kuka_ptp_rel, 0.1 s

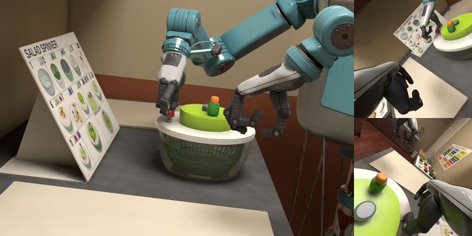R joints 35 38 -25 103 52 -77 -2, 508 -237 138, 1 0 -100, 84 54 0, 24, tips 15 20 105, 17 75 108, 6 44 74. L joints 61 13 -43 74 57 -76 -16, 570 47 176, 0 0 -100, -57 82 0, 10, tips 18 -29 107, 18 -65 108, 7 -44 74. Torso joints 427. Base. Camera 1218 541 402, -67 -70 -25, -74 66 11

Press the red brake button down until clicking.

R: PTP_REL {A1 -0.38, A2 0.01, A3 -0.04, A4 -0.15, A5 -0.12, A6 0.44, A7 -0.18}
R: GRIP(25.4)
L: PTP_REL {A1 0.05, A2 -0.06, A3 0.00, A4 -0.16, A5 0.01, A6 0.02, A7 -0.07}
L: GRIP(9.8)
